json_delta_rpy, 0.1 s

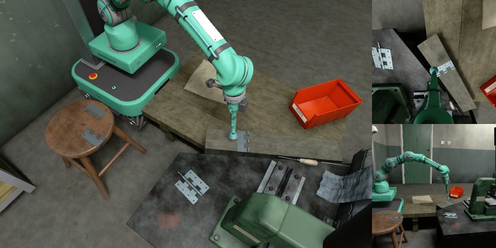R 788 -177 146, 18 -5 -98, -8 99 -6, 40. Camera 887 -614 885, -32 43 -84, 83 56 -3

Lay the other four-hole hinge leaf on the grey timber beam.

{"arm": {"position": {"x": -9.6, "y": -10.2, "z": 2.2}, "rotation": {"roll": -0.9, "pitch": -1.8, "yaw": 0.0}}}
